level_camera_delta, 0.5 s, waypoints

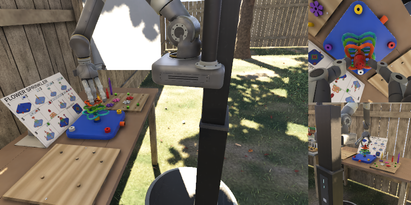R -356 378 918, 0 100 0, 53 0 -85, 37, tips 0 -31 176, 30 124 157, 0 29 178, -30 124 157. Base. Camera 559, -2 43 90, 100 5 0

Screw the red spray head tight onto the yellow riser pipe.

R501501500500501500487t500506500i500500500m500492500r500500500 B500500500
